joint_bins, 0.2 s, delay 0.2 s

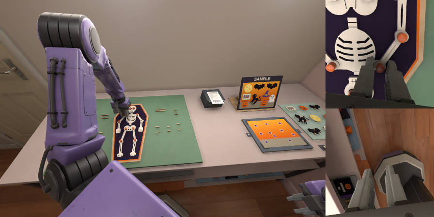R joints 152 67 21 127 -54 -84 -60, 400 -305 899, 0 1 -100, -78 -63 0, 22. L joints 146 22 -36 111 18 -35 -10, 366 512 834, 0 0 -100, -49 87 0, 22. Torso joints 699. Base. Head 35 48. Camera 115 45 1413, 55 39 -74, 58 -82 0

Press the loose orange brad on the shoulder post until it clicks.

127 127 129 128 128 128 128 59 130 132 124 125 126 126 125 59 128 128 128 128 128 128
